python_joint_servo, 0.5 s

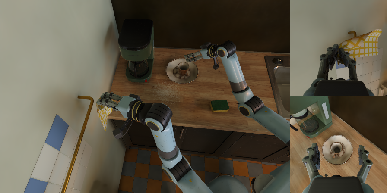R joints 79 3 63 5 -87 -4, 797 -257 215, 76 4 -65, 6 -100 0, 104. L joints 90 1 81 -23 -93 -84, 697 345 459, 87 42 -27, -25 -11 -96, 3. Torso joints 335. Camera 311 402 1034, 45 -27 -85, -61 -79 -6
right.servo_j([1.379, 0.047, 1.096, 0.082, -1.521, -0.063])
right.gripper.move(0.104)
left.servo_j([1.570, 0.021, 1.417, -0.409, -1.617, -1.470])
left.gripper.move(0.003)
torso.move(0.335)

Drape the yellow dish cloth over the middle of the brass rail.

left.servo_j([1.828, 0.091, 1.198, -0.570, -1.644, -1.465])
left.gripper.move(0.000)
